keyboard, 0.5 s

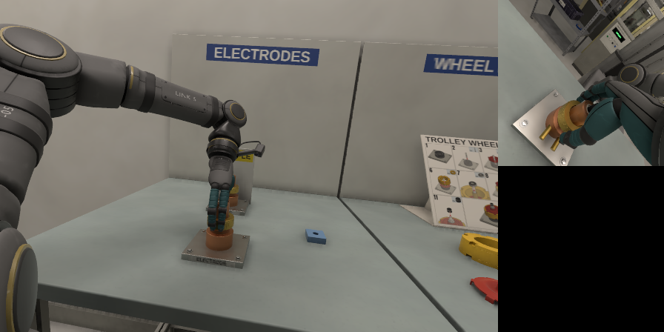R -40 170 402, 0 100 0, -5 0 -100, 56, tips 13 5 105, 20 73 106, 6 73 106. Base. Camera 1087, 1 17 99, 100 -9 0

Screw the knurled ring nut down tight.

> r1 q52 thumb -1 1 0
